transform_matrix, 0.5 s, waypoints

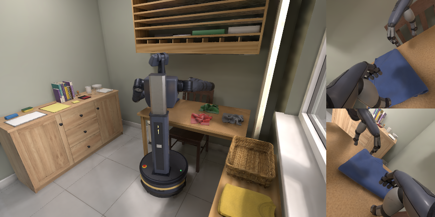R 556 -127 157, 2 9 -100, 25 96 9, 61, tips 15 9 125, 21 85 126, 4 86 125, -13 86 122, -28 88 109. L 457 54 155, 14 -3 -99, -98 14 -14, 66, tips 15 -6 125, 21 -87 125, 4 -87 125, -13 -88 121, -27 -89 109. Base. Camera -1400 -304 788, 90 19 -39, 19 -98 -3
right matrix: -0.968 0.249 0.019 0.556 0.250 0.964 0.086 -0.127 0.003 0.088 -0.996 0.157; gripper: 0.061; thumb: 0.015 0.009 0.125; index: 0.021 0.085 0.126; middle: 0.004 0.086 0.125; ring: -0.013 0.086 0.122; little: -0.028 0.088 0.109
left matrix: -0.138 -0.980 0.141 0.457 -0.990 0.136 -0.029 0.054 0.009 -0.143 -0.990 0.155; gripper: 0.066; thumb: 0.015 -0.006 0.125; index: 0.021 -0.087 0.125; middle: 0.004 -0.087 0.125; ring: -0.013 -0.088 0.121; little: -0.027 -0.089 0.109
base: 0.000 0.000 0.000

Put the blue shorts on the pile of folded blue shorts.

right matrix: -0.976 0.219 0.019 0.588 0.220 0.970 0.107 -0.105 0.005 0.109 -0.994 0.147; gripper: 0.062; thumb: 0.015 0.008 0.125; ring: -0.012 0.086 0.122; little: -0.027 0.088 0.109
left matrix: 0.175 -0.975 0.134 0.442 -0.985 -0.173 0.024 0.010 0.000 -0.136 -0.991 0.148; thumb: 0.015 -0.007 0.125; ring: -0.012 -0.087 0.121
